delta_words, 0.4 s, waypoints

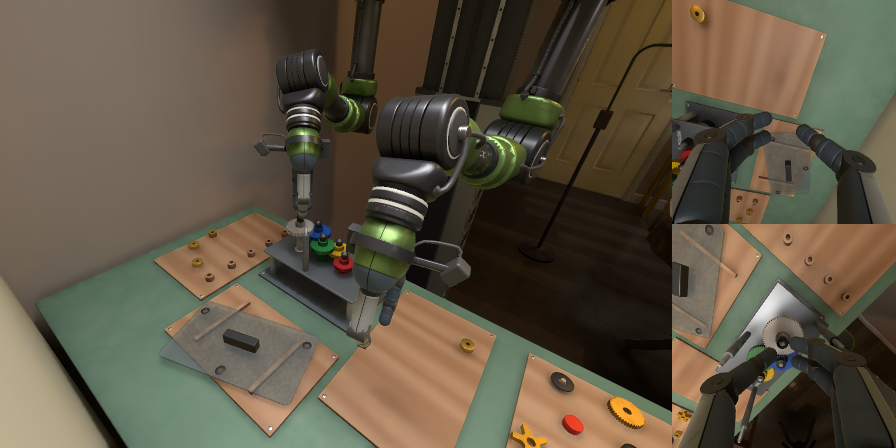R -48 293 528, -1 100 0, -11 0 99, 14, tips 0 -16 146, 12 15 146, -12 15 147. L 62 308 260, 0 100 0, -46 0 -89, 26, tips 0 22 145, 12 -21 147, -12 -21 147. Base. Camera 459, 3 53 85, 100 -6 0

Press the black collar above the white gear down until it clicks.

R tipaway 0 close 2t500503500i500498500m500498500 L near 1t500500500i500500500m500500500 B500500500
